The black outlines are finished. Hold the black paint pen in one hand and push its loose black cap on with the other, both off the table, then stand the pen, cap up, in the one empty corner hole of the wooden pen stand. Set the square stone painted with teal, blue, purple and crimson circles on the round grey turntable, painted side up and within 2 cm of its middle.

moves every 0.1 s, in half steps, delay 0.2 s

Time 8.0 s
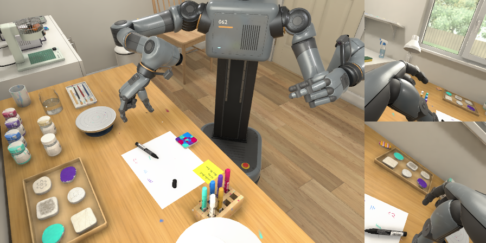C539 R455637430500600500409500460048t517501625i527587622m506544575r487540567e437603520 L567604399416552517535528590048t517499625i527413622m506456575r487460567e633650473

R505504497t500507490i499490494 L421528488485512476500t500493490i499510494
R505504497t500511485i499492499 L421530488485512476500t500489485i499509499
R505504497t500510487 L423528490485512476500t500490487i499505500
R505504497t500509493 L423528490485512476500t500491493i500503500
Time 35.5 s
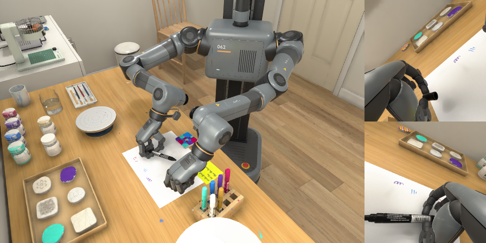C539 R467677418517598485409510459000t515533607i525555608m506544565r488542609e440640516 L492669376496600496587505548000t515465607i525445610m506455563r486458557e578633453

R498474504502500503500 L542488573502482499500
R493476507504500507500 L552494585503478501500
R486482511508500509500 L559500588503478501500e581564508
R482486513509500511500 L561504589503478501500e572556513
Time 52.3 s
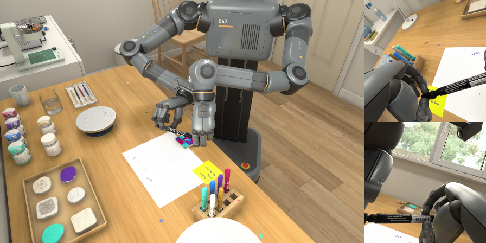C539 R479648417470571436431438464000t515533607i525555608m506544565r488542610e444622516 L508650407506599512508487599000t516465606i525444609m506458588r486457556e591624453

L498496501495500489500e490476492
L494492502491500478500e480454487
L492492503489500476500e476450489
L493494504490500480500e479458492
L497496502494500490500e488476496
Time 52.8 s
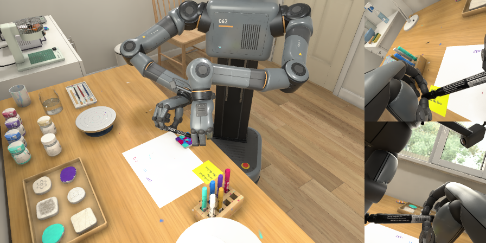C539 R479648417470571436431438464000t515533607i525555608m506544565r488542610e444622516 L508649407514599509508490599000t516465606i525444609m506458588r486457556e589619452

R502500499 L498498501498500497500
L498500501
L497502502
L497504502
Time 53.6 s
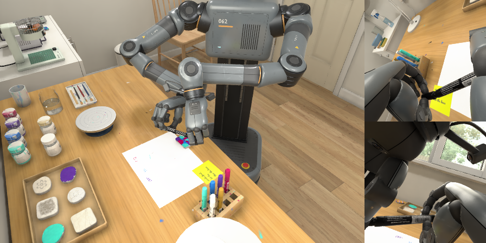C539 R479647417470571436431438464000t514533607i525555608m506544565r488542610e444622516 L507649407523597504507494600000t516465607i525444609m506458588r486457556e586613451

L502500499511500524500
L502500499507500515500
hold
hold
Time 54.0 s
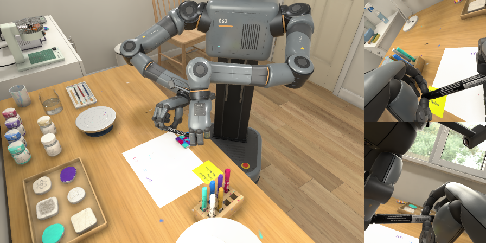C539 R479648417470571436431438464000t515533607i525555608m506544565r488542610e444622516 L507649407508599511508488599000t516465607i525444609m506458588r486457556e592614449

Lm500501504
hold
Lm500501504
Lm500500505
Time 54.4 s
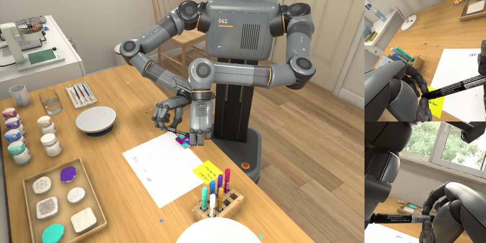C539 R479648417470571436431438464000t515533607i525555608m506544565r488542610e444622516 L507649407506599512508487599000t516465607i525444609m506458589r486457556e593615449

hold
Lm500500505
Lm500500505
hold
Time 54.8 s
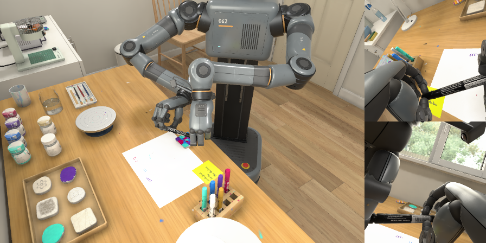C539 R479648417470571436431438464000t515533607i525555608m506544565r488542610e444622516 L507649407506599512508487599000t516465607i525444609m506459595r486457556e593615449

Lm500499505
Lm500498505
Lm500498505
Lm500498505
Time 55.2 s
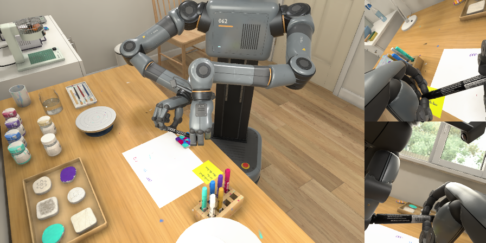C539 R479648417470571436431438464000t515533607i525555608m506544565r488542610e444622516 L507649407506599512508487599000t517466607i525444609m506460600r486457556e593615449

hold
Lm500498505
Lm500498505
Lm500498505
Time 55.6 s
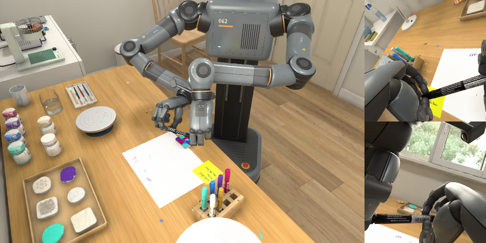C539 R479648417470571436431438464000t515533607i525555608m506544565r488542610e444622516 L507649407506599512508487599000t518466607i525444609m506459602r486457556e593615449

Lm500498505
Lm500498505
Lm500498505
hold
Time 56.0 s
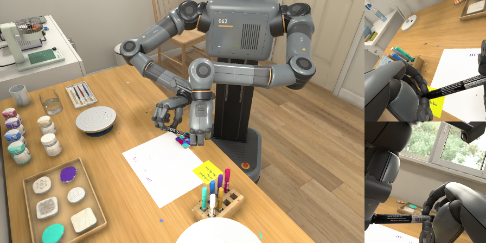C539 R479648417470571436431438464000t515533607i525555608m506544565r488542610e444622516 L507649407506599512508487599000t517465607i525444609m506457608r486457556e593615449

Lm500497505
hold
Lt502492495i499515489m500497504
Lm500497504
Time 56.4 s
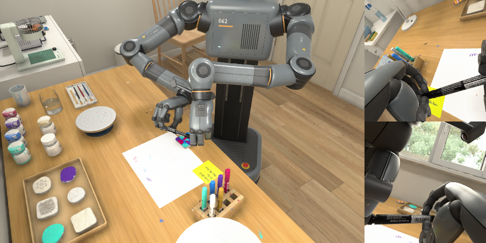C539 R479648417470571436431438464000t515533607i525555608m506544565r488542610e444622516 L507649407506599512508487599000t518462607i525442610m506455614r486457556e593615449

Lm500497504
hold
hold
Lm500504496
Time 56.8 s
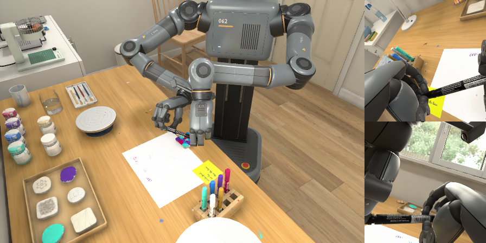C539 R479648417470571436431438464000t515533607i525555608m506544565r488542610e444622516 L507649407506599512508487599000t517461607i525441610m506451619r486457556e593615449

hold
Lm500503497
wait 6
R503500498505488511500 L500500500501508502500
R505500497509476522500 L502500499501514502500
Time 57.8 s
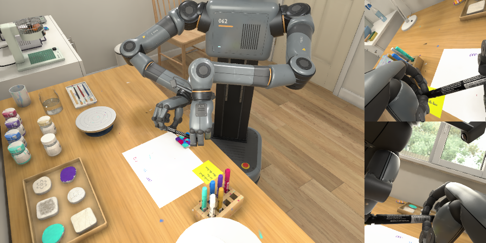C539 R479648417470571436431438464000t515533607i525555608m506544565r488542610e444622516 L507649407506599512508487599000t517460607i525441611m506453617r486457556e593615449

R507498496511472524500 L502500499501518502500
R510498496511472524500 L500498500501518502500
R511500495511472524500e486468509 L498498501499518503500
R511500495511474524500e489468505 L498498501499516503500
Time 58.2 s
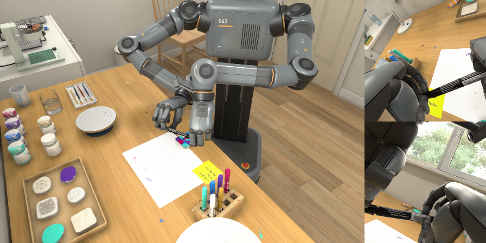C539 R480648416470571436444432452000t516533607i525555608m506544565r488542610e442618518 L507650407506599512517487598000t517460607i525441611m506453617r486457556e595615449

R513500494507484515500 L497498502501510502500
R516502492 L497498502501504502500
R518502491 Lm500504497
R521502492 Lm500505496
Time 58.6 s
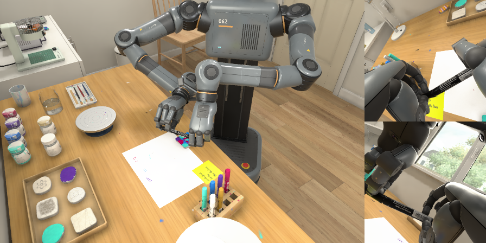C539 R481647415469570436464429439000t515533607i525555609m506544565r488542610e439613519 L508650407506599512527487595000t517460607i525441611m506453617r486457556e598616448

R522500491 Lm500506495
R525500491 Lm500507495
R522500493r500501500 Lm500508494
Rr500501499
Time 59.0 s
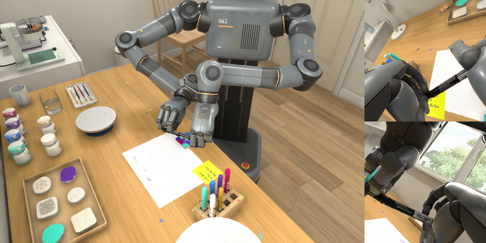C539 R483648414469570436464429439000t514533607i525555609m506544565r488542610e440614518 L509650406506599512526487596000t517460607i525441611m506454616r486457556e599616448

hold
hold
R522500493r500499500
R527502490
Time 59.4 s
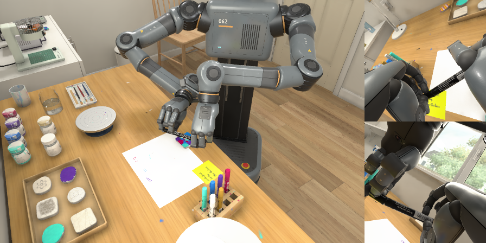C539 R484648413469570436464429439000t513534607i525555609m506544565r488543610e441614517 L509650406506599512526487596000t517460607i525441611m506454616r486457556e599616448

R531502490
R532500491
hold
R527500495r500498499
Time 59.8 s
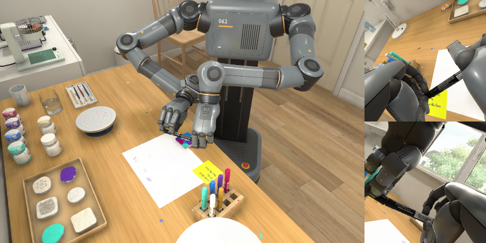C539 R484648412468570436464429439000t513534607i525555609m506544565r488543610e441615516 L510650405507599512526486596000t517460608i525441611m506455616r486457556e600616448

Rr500497499
Rr500496499
Rr500495498
R528498496
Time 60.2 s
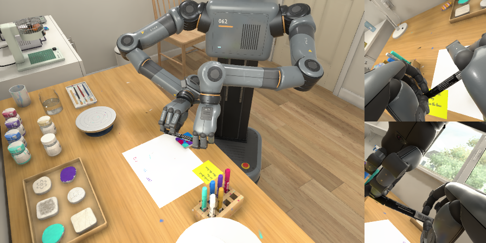C539 R485648412468570436464429439000t513534607i525555609m506544565r488543611e442615516 L510650405507599512525486596000t517460608i525441611m506455616r486457556e600616448

R530498495
R532500494
R533500493 Lm500501500
hold
Lm500501499
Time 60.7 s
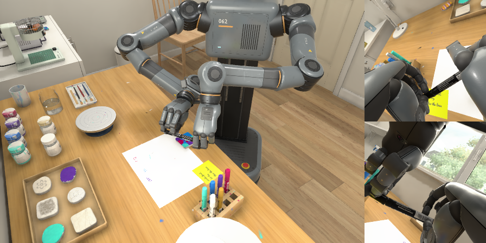C539 R485648412468570436464429439000t513534607i525555609m506544565r488542611e442616515 L510650405507599512525486596000t517460608i525441611m506454616r486457556e600616448

Lm500502497
Lm500503496
R527498497
R515496502
R504496510498498497500
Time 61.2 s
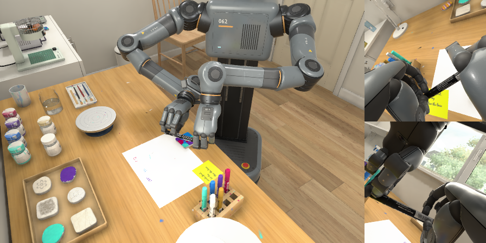C539 R485648412468570436464429439000t513534607i525555609m506544565r488542611e442616515 L511650405507599512525486596000t517460608i525441611m506454617r486457556e600616448

R495496515495508489500e499502506 L476494518500498500500
R491496515492520479500e505510497 L481496515499490498500
R490496511489526476500r500502499 L486498509499484498500m500501499
R491498508488528474500r500504500 L492500505499482498500m500502498e481490500
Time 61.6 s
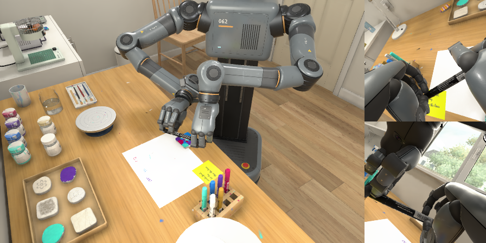C539 R483648414470571436461429441000t514534607i525555609m506544565r488541611e441615518 L509650406506599512525487596000t517460608i525441610m506454616r486457556e599616448

R492500505488530474500r499506500 L495498503499482498500m500503498e484490501
R493500504489528476500r500505501 L498498501498484497500m500504497
R495498503492518484500r500502501 L501500502499488498500m500505496
R498500501497508495500r500498501 Lm500506495
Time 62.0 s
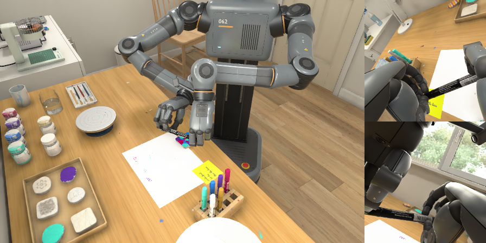C539 R481648416470571436439434456000t513535606i525555609m506544565r487544610e443620516 L507649407505599512513487598000t517461608i525441610m506454616r486457556e595615449

R498498501 L502500499
hold
Lm500497503
hold
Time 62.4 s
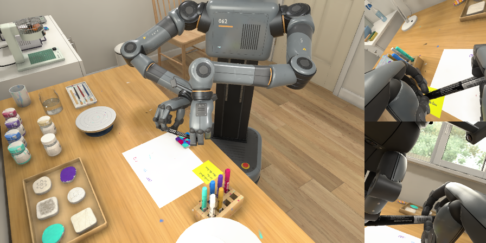C539 R481648416470571436431437463000t512535606i525555609m506544565r487545611e445623515 L507649407505599512508487599000t517461609i525441610m506458612r486457556e594615449

Lt501494495i499514493m500495504
Lt500503505i500501506m500489506r500500501
Lt498522514i502479516m500475510r500501503
Lt497541514i503459513m500457509r500501505
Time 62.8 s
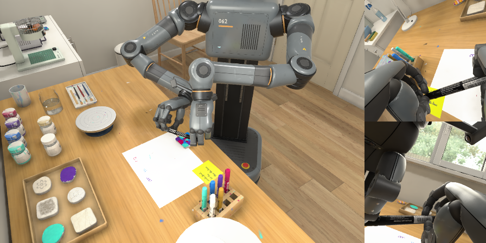C539 R481648416470570436431437463000t512535606i525555609m506544565r487544611e445622515 L507649407505599512508487599000t518461609i525442610m506456615r486457556e594615449

Lt500544508i504460506m500457505r500502508
Li502476499m500469501r500502507
Lt502512498m500481499r500501505
Lt500505498i501495498m500488498
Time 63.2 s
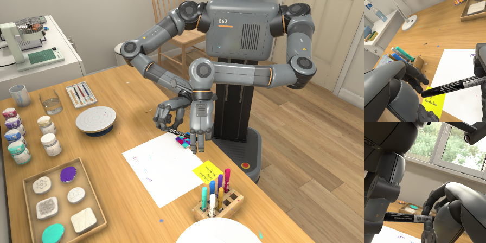C539 R481648416470570436431437464000t512535606i525555609m506544565r487544611e445622515 L507649407505599512508487599083t516505624i528402626m506409626r487459563e594615449

Lt500503499
hold
Li500499500
Li500501501
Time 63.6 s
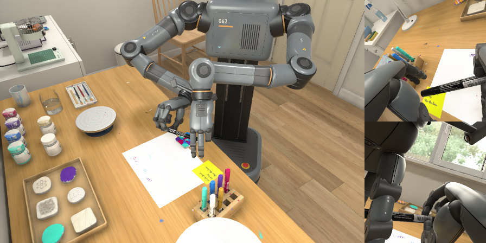C539 R481648416470570436431437464000t513535606i525555609m506544565r488544611e445622515 L507649407505599512508487599096t517512622i529395624m506394625r487460566e594615449

Li500500501
hold
hold
hold
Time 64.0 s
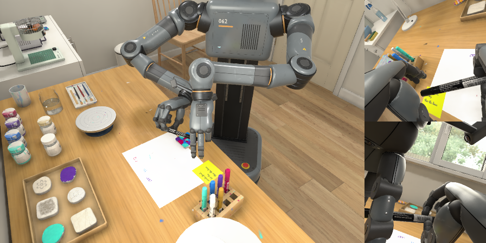C539 R481648416470571436431437463000t513535606i525555609m506544565r488544611e445622515 L507649407505599512508487599096t517513622i529395624m506393624r487460566e594615449

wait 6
R497502495500494486500 L503490498496506509500t500488502i499505501m500506500
R495506489499486472500 L505478497494512520500t500482502i499511501m500512500
R494506487500484467500 L507472496493514526500t500484501i499510500m500513500
R497506488500484467500 L507472496491514527500t500489500i499507499m500512500
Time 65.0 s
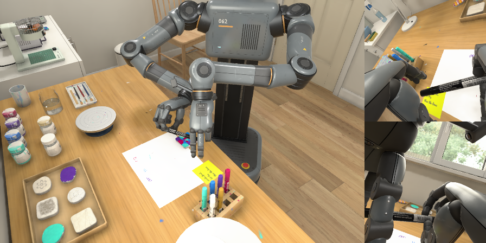C539 R480648416473572436429440462000t513535606i525555609m506544565r488544611e444622516 L507649407503599511510489599096t517510622i529397625m506394624r487460566e595615449

R499506487500482467500e482480531 L508472495491514527500t500489500i499507499m500512500
R499506487500482467500e482478528 L508474495490514525500t500491500i499510500m500512500
R501506487499482465500e485484529 L507474496490514525500t500492500i499511500m500512500
R504506488499482465500e490490525 L508476497493514526500t500496500i499509500m500505500
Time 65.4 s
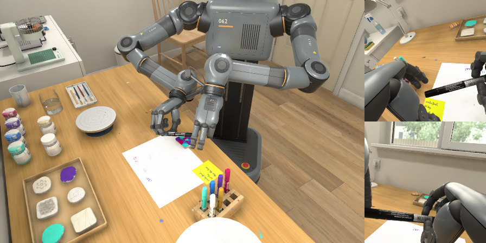C539 R481650412503575434422461452000t513535606i525555609m506544565r488544611e439618524 L508642406482598505523499597061t517490624i527412625m506413624r487460566e609620448

R506504487498484468500e492492521 L508476497493514526500i500504500m500505500
R508506486500484467500e494494516 L506480498491514527500m500502500
R510506486500484467500e494496516 L507482500491514527500t500490499i500505499m500506499r500500498
R511504488500482467500 L507482500492514524500t500499500i500502500m500501500r500500501
